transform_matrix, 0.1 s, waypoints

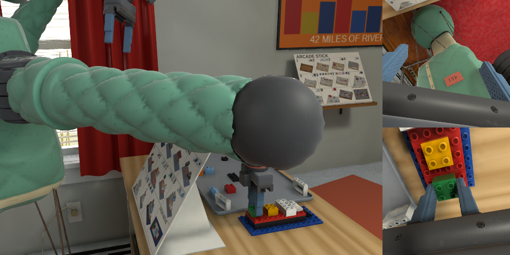R 606 -404 855, 0 0 -100, -34 -94 0, 30. L 364 -90 1311, -21 -15 -97, -72 -65 26, 110. Base. Camera -42 -1020 1336, 55 79 -27, 82 -58 -2
right matrix: 0.940 -0.341 -0.001 0.606 -0.341 -0.940 -0.004 -0.404 0.000 0.004 -1.000 0.855; gripper: 0.030
left matrix: 0.665 -0.717 -0.211 0.364 -0.747 -0.648 -0.150 -0.090 -0.030 0.257 -0.966 1.311; gripper: 0.110
base: 0.000 0.000 0.000

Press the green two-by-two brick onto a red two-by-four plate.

right matrix: 0.938 -0.347 0.002 0.605 -0.347 -0.938 0.001 -0.404 0.001 -0.002 -1.000 0.845; gripper: 0.021
left matrix: 0.667 -0.716 -0.206 0.364 -0.745 -0.650 -0.151 -0.091 -0.026 0.254 -0.967 1.310
base: 0.000 -0.001 0.000
